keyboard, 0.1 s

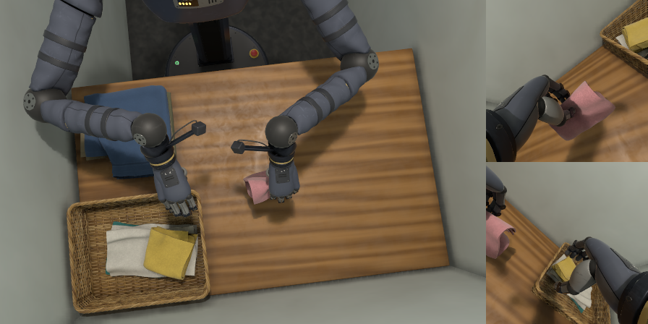R -140 907 8, 6 98 -19, 30 -20 -93, 65, tips 15 7 124, 21 87 125, 4 87 125, -13 88 121, -28 90 109. L 86 968 29, 0 100 -4, -12 4 99, 14, tips 17 -33 123, 21 -63 126, 4 -61 125, -13 -57 122, -27 -58 109. Base. Camera 1169, 0 100 10, 100 0 0

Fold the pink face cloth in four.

R> x1 L> d7 r10 w8 e1 x14
